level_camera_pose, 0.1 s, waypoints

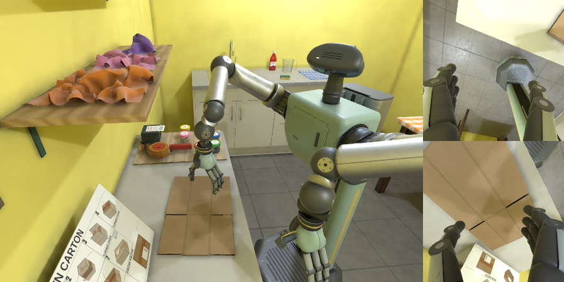R -34 636 762, -2 100 -5, 85 -1 -52, 107, tips 0 -63 146, 23 61 147, 0 61 147, -23 61 147. L 238 618 411, 0 100 0, -35 0 94, 126, tips 0 76 145, 23 -74 147, 0 -74 147, -23 -74 147. Base. Camera 786, 0 50 87, 100 1 0
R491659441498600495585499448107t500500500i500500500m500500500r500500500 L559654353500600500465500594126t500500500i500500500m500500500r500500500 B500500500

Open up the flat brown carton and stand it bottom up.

R491660457497599490600503505082t500510500i500483500m500483500r500483500 L559655353500600500465500594126 B500501501
